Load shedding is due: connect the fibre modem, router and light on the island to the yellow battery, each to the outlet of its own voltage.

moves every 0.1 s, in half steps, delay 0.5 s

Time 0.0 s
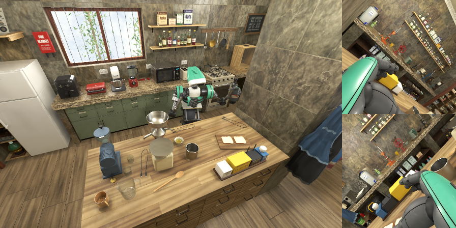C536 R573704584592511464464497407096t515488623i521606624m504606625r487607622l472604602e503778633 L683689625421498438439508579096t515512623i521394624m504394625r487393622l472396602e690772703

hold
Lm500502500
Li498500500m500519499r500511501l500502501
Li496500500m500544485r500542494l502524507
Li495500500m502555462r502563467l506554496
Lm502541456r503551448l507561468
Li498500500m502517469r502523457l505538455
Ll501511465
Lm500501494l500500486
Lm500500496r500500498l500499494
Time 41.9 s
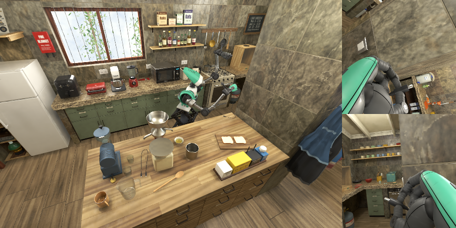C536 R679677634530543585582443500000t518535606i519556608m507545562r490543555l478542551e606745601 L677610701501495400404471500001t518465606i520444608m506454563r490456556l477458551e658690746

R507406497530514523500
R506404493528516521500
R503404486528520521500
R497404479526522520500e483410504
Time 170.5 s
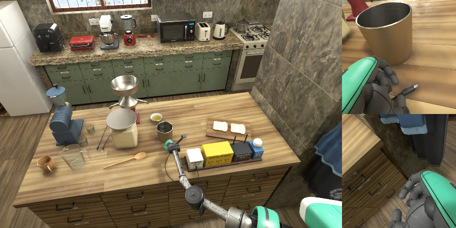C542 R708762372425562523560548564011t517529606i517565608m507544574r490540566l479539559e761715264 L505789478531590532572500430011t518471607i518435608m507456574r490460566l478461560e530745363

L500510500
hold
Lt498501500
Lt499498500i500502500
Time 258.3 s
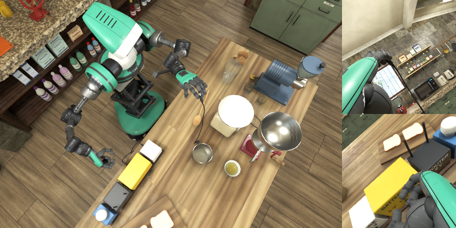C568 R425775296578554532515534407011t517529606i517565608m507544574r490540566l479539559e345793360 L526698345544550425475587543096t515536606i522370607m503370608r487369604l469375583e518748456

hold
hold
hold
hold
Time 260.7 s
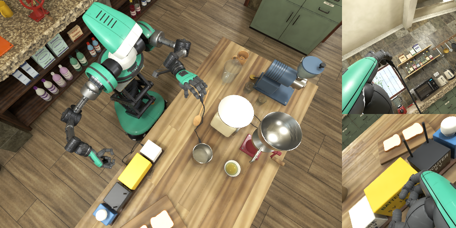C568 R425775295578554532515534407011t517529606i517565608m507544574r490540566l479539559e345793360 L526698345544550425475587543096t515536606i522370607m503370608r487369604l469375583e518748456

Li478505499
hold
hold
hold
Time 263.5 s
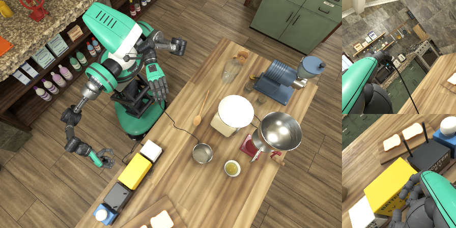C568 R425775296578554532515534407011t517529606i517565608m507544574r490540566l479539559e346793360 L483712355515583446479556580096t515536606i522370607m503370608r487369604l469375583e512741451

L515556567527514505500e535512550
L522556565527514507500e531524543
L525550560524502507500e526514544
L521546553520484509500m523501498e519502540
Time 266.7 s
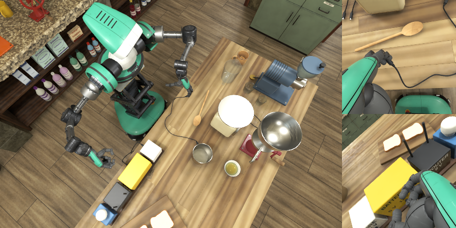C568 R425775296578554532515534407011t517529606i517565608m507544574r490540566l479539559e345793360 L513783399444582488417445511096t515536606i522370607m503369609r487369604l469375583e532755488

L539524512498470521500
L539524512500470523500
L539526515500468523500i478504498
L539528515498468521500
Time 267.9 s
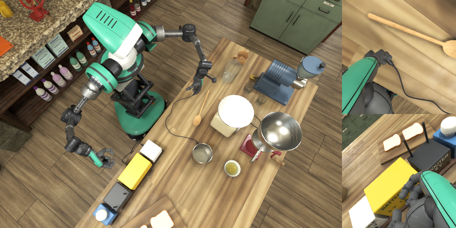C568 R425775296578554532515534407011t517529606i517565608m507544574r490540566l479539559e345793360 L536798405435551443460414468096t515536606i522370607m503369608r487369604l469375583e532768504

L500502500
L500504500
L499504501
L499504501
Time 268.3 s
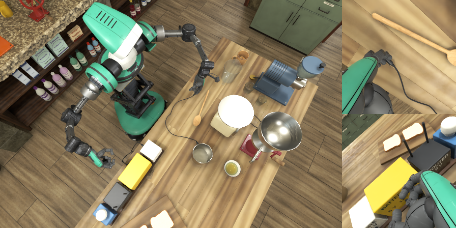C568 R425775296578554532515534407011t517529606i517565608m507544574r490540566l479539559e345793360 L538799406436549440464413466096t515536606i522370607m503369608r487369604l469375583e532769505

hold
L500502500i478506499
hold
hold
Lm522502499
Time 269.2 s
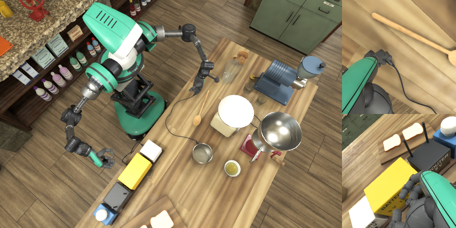C568 R425775296578554532515534407011t517529606i517565608m507544574r490540566l479539559e345793360 L538801406436549440464413466096t515536606i522370607m503370608r487369604l469375583e532769505

Lt559429503i508487490m502481496r496491497l494500500
Lt546402481i510487489m502479492r492486492l491500499
Lt521414469i508492492m501484490r491488491l489500499
Lt497444475i504497496l488501498
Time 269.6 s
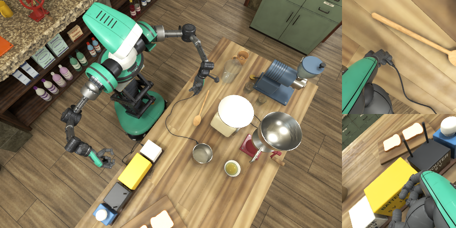C568 R425775296578554532515534407011t517529606i517565608m507544574r490540566l479539559e345793360 L538801406436549440464413466096t515536606i522370607m503370608r487369604l469375583e532769505

Lt490474487
Lt491490497l494500498
R503500503 L501496501t495496499
R520504512497500500500 L506482511500498497500
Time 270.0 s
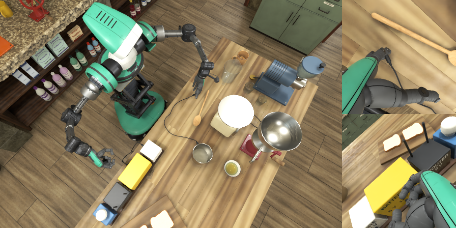C568 R425775296578554532515534407011t517529606i517565608m507544574r490540566l479539559e345793360 L538801406436549440464413466074t581439599i533355594m505346600r480355596l460376584e532769505

R541510522494498500500 L511464523501496493500
R568516537487494498500 L517444537503490483500
R586522547479492496500 L519432543503484475500
R593528555475492494500 L521428547503482469500
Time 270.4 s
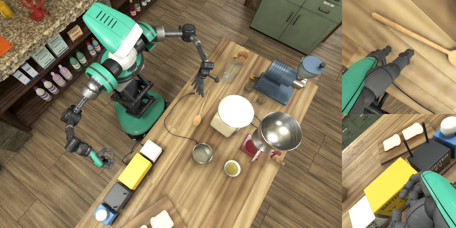C568 R425775296578554532515534407011t517529606i517565608m507544574r490540566l479539559e345793360 L538801406436549440464413466049t570414587i534356596m505343598r477352594l452378584e532769505

R590530555473494493500e497512511 L521428544502482467500
R569524545479494493500 L521428544500484466500
R545516532486496494500 L521428544499484465500
R522508514 L521428544496486465500
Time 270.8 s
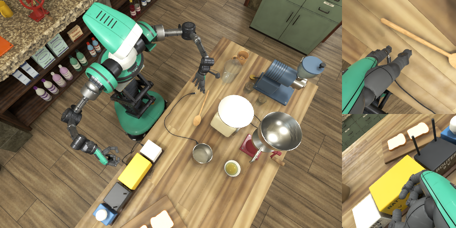C568 R438778302577556530518525405011t517529606i517565608m507544574r490540566l479539559e346795360 L542790412447557437457418462048t569413587i534356596m505343598r477352594l451377583e531764511

L521428544496488465500
R500500500 L521430544495488466500
L522432543493488465500
L522434543493490465500
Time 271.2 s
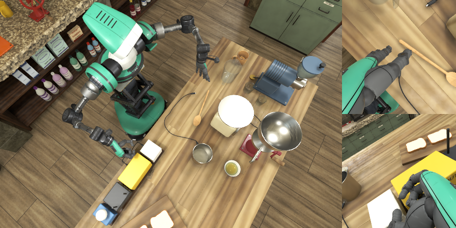C568 R452783310578557525523511403011t517529606i517565608m507544574r490540566l479539559e346797362 L547778421468566432445429457048t569413587i534356597m505343598r477352594l451377583e528759519

L521432544490492465500
L519432543490494465500
L519434540489494466500
L517450531490496473500
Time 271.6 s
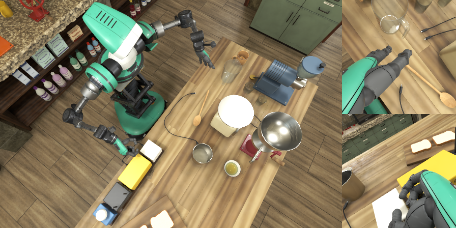C568 R454784312579557524523509403011t517529606i517565608m507544574r490540566l479539559e346797362 L553761431495568427431445453048t569413587i534356597m505343598r477352594l451377583e525756526

L511468520493498482500
L506484509
L503494503499500496500
hold
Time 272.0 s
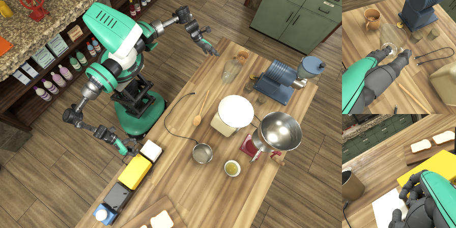C568 R454784312579557524523509403011t517529606i517565608m507544574r490540566l479539559e346797362 L558747440516562423422460452048t569413587i534356597m505343598r477352594l451377583e521755534

L500500500500500500500
B499500501
B491501509
B477502525
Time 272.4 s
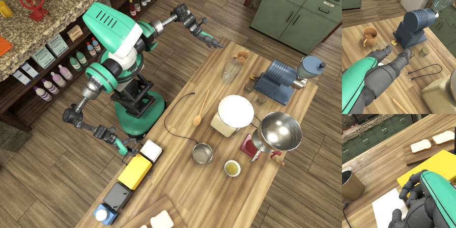C568 R454784312579557524523509403011t517529606i517565608m507544574r490540566l479539559e346797362 L560742442521558421419465453048t569413587i534356597m505343598r477352594l451377583e520755537

B462503542
B451504553
B445504559
B446503559
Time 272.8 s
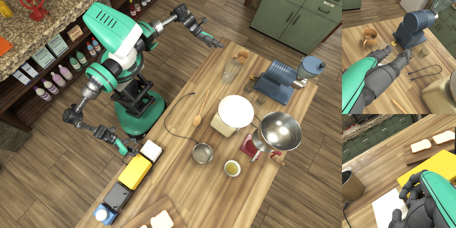C568 R455785312578557525524510403011t517529606i517565608m507544574r490540566l479539559e346797362 L560743444522558422419466452048t569413587i534356597m505343598r477352594l451377583e518755538

B452503552
B464502539
B480501522
hold
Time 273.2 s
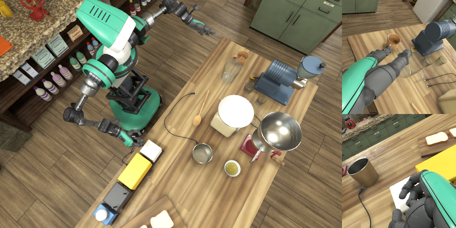C568 R460784333574557536538509408011t517529606i517565608m507544574r490540566l479539559e346797365 L545742478533557425427466441048t569413587i534356597m505343598r477352594l451377583e491755564

hold
hold
hold
hold
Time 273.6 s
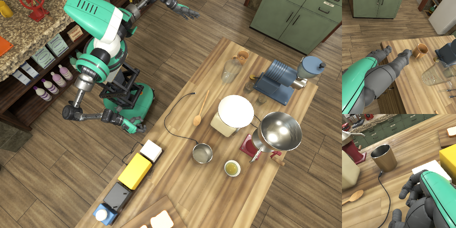C568 R462783348570556544548509413011t517529606i517565608m507544574r490540566l479539559e345797367 L528741503542557430434466433048t569413587i534356597m505343598r477352594l451377583e466755582

hold
hold
hold
hold
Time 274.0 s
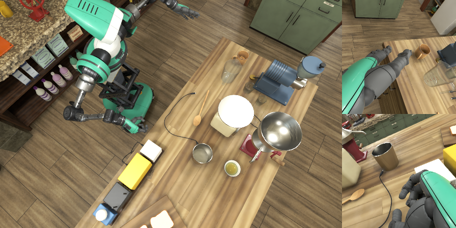C568 R463784348569557545548509413011t517529606i517565608m507544574r490540566l479539559e345797367 L530742502542558430434466433048t569413587i534356597m505343598r477352594l451377583e466755582

hold
R513504516497500497500
R529514533493498493500
R550524554489498489500
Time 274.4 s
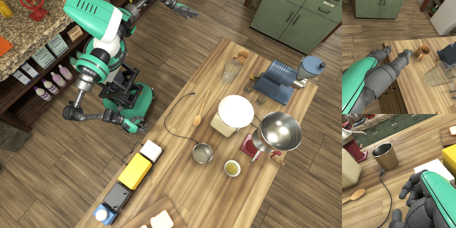C568 R463784348569557545548509413011t517529606i517565608m507544574r490540566l479539559e345797368 L530742502542558430434466433048t569413587i534356597m505343598r477352594l451377583e466755582

R563528567487500487500
R570528577489500486500
R571528578490502487500
R573526577493504490500
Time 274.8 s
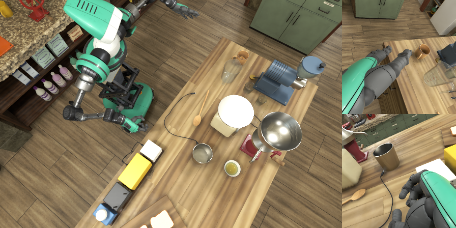C568 R466785351570556544549506413011t517529606i517565608m507544574r490540566l479539559e345797367 L530742502542558430434466433048t569413587i534356597m505343598r477352594l451377583e466755582

R574524573496506496500e582512478
R576522571499508501500e605546498
R577518570500510508500e624564518
R580516573498510516500
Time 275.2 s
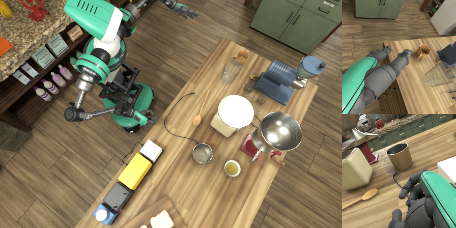C568 R480792365575553539549495413011t517529606i517565608m507544574r490540566l479539559e351796364 L530742502542558430434466433048t569413587i534356597m505343598r477352594l451377583e466755582

R581514574497510520500
R583514576497512523500
R583512573498514524500
R583512573497516525500
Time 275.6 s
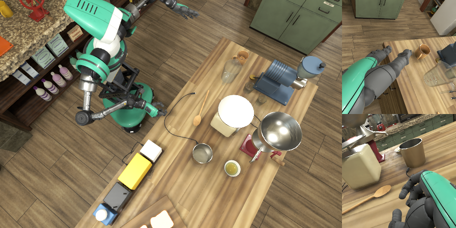C568 R496797379577555534544494410011t517529606i517565608m507544574r490540566l479539559e372804363 L530742502542558430434466433048t569413587i534356597m505343598r477352594l451377583e466755582

R583514573494516525500e632478572
R581516574493518527500e624466578
R579520571494518528500e611456587
R574534567494520528500e595454594
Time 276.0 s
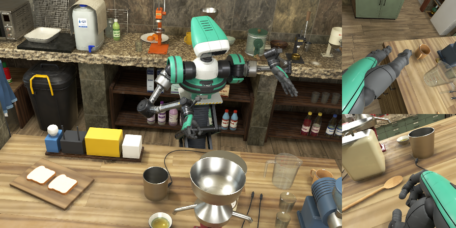C533 R553777623558567453438499421011t517529606i517565608m507544574r490540566l479539559e479787708 L655719663461558428409466522048t569413587i534356597m505343598r477352594l451377583e692732759

R584548475519520520500e619454481
R552554485516516517500
R521544493511510512500
R501528498506506507500
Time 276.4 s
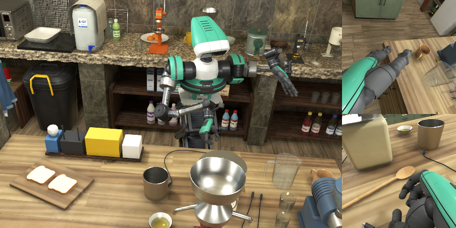C533 R577782615541582459428501431011t517529606i517565608m507544574r490540566l479539559e507781693 L655719663461558428409466522048t569413587i534356597m505343598r477352594l451377583e692732759

R498512500502502501500
hold
hold
R502510500
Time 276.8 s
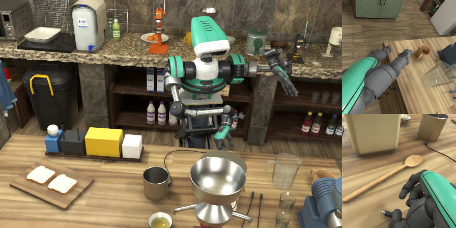C533 R586793612527590465421500439011t517529606i517565608m507544574r490540566l479539559e525774691 L656719663461558428409466522048t569413587i534356597m505343598r477352594l451377583e692732759

R504524499
R506540499500498500500
R507546496500496500500
R505538497500496500500
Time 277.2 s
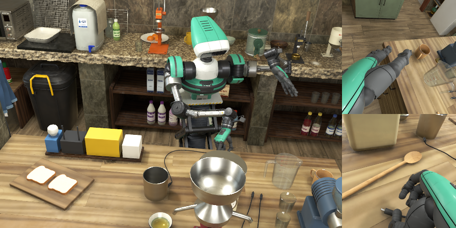C533 R586793612527590465421500439011t517529606i517565608m507544574r490540566l479539559e526774691 L655719664461558428409466523048t569413587i534356597m505343598r477352594l451377583e692732759

R502528500
R500518502
R500512500
hold
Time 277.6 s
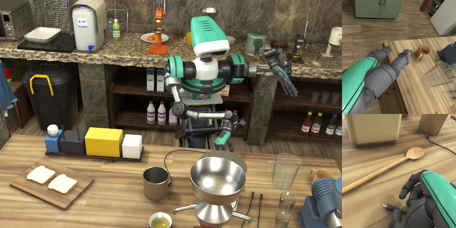C533 R587801612527590466422500438011t517529606i517565608m507544574r490540566l479539559e526776693 L655719664461558428409466522048t569413587i534356597m505343598r477352594l451377583e692732759

hold
hold
R498504500t500505500i501495500
hold
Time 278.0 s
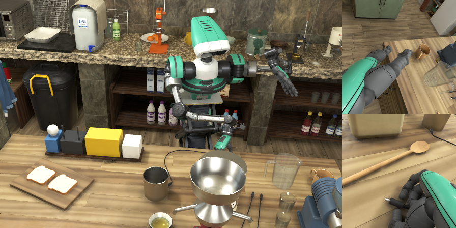C533 R587805612527590466422500437011t517529606i517565608m507544574r490540566l479539559e526778693 L655719664461558428409466523048t569413587i534356597m505343598r477352594l451377583e692732759

R500506500i501495500
Ri500495500
R500504500i500495500
Rt499502500i500495500
Rt500502499i501496498
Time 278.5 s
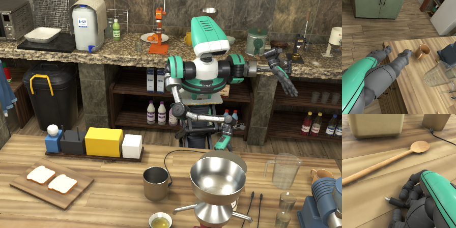C533 R587805612528590466422500437007t518531606i518563608m507544574r490540566l479539559e526778694 L655719664461558428409466523048t569413587i534356597m505343598r477352594l451377583e692732759

R498502500t501511495i502489494m500500498r500500498l500500498
R495484503499500496500t502519489i504482488m500500497r500500497l501500497
R483462506498502492500t502521488i504481487m500500497
R454446515502508485500t502517491i504485491m500500497r500500497l501501497e455506495
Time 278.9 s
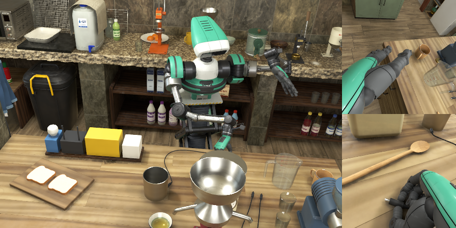C533 R587805612527590465422500437002t518533606i518557608m507544574r490540566l479539559e526778694 L655719664461558428409466523048t569413587i534356597m505343598r477352594l451377583e692732759

R424446527507514480500t501512494i502488493m500500497r500500497e436514499
R407452533508514475500t501510495i502490494m500500497l500500498e414516503
R401460535506514474500t501512493i502488492m500500497r500500497l500500498e405516507
R399464535504514474500t502515492i502486491m500500497l500500498e405520517
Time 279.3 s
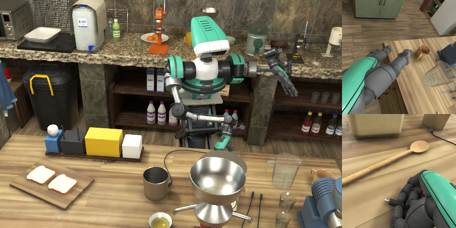C533 R587803612529589465422501437000t518535606i519555607m507544571r490540564l479539557e524779693 L655719663461558428409466522048t569413587i534356597m505343598r477352594l451377583e692732759

R398468538502512475500t502517490i503484490m500500497r500501497l500501498e413524530
R398470538501512477500t502518489i503482488m500500497l500501498e417526539
R398470538499512478500t502520487i504481486m500501498e420524544
R398470538495510479500t503520487m500501498r499501499l500501499e421520548
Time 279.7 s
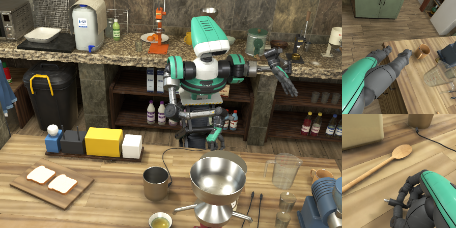C533 R569791619541584465418517446000t518535606i519556608m507544567r490540560l479540554e508782694 L655719664461558428409466523048t569413587i534356597m505343598r477352594l451377583e692732759

R398470536493510481500
R398472536492510483500
R398474536490510486500r500501499
R398478536487512489500
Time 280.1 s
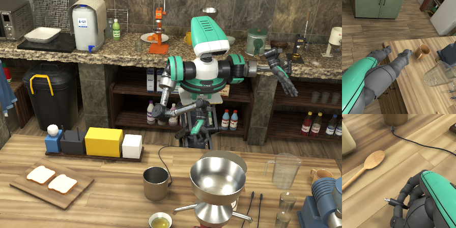C533 R551785626550577461417530452000t518535606i519555608m507544564r491541558l479541552e490787702 L655719663461558428409466523048t569413587i534356597m505343598r477352594l451377583e692732759

R395480534487512491500
R395484534488512493500e444504584
R397486532491512496500e457504583
R397490532493512498500e474508577
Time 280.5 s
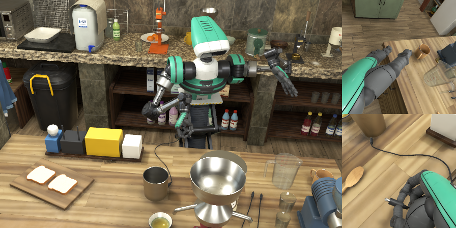C533 R531779633557567453419538456000t518536606i519556608m507545563r490542557l478542551e475791715 L655719663461558428409466523048t569413587i534356597m505343598r477352594l451377583e692732759

R396494530498514500500
R396500530502514501500
R396500528504514501500
R395502526510514500500
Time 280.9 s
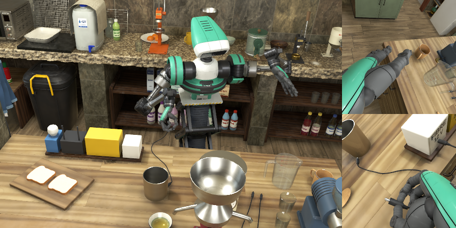C533 R509775641557559442418539459000t518536606i519556608m507545563r490542556l478542551e464792733 L655719664461558428409466523048t569413587i534356597m505343598r477352594l451377583e692732759

R395504526516514500500
R395504526522514497500e481484507
R395504526523514494500e474476504
R395506526523512492500e461460516
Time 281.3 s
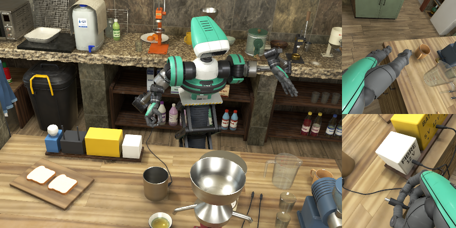C533 R487773647551558437414539466000t518536606i519556608m507545563r490542556l478542551e462795745 L655719664461558428409466523048t569413587i534356597m505343598r477352594l451377583e692732759

R395508526523512492500e451448528
R395510524520510491500t501516490i503484489r500501499l500500499e458452523
R394512522518508489500t501512493i502488492m500501499e464454519
R394516520516508490500t501511494i502488493e472462513
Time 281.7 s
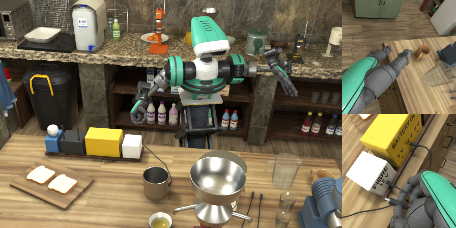C533 R462774654546565440413545482000t518536606i519556608m507545563r490542556l478542551e459792748 L655719664461558428409466523048t569413587i534356597m505343598r477352594l451377583e692732759

R393516518514508490500t501512493i502488492e480468501
R395522518512506489500t502514492i502486491m500500501e485474491
R397528515509504487500t502516490i503484489e485474487
R397536509507504488500t502518489i504483488
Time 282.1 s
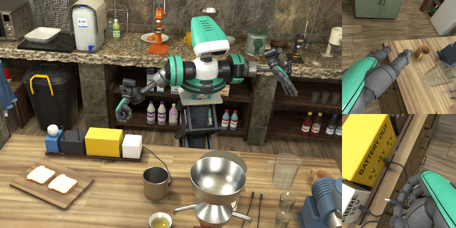C533 R443776659547570446415552494000t518536606i519556608m507545562r490543556l478542551e451782753 L655719664461558428409466523048t569413587i534356597m505343598r477352594l451377583e692732759

R407544498507502486500t502520487i504481486l500500501
R453554479505500486500
R503560460503500487500
R531548459502500491500i504481486
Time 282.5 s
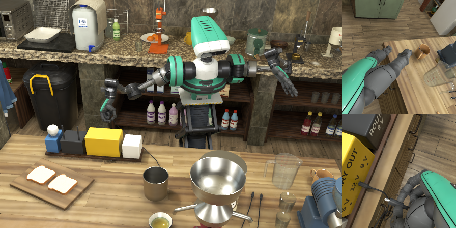C533 R421780663551570451420560502000t518535606i519555608m507546562r490543555l478542550e447776752 L655719664461558428409466523048t569413587i534356597m505343598r477352594l451377583e692732759

R534526471501500496500
R523510486
R509504496t502516490i504484489m500500499l501500500
Rt501512494i502488493r500501499l500501499
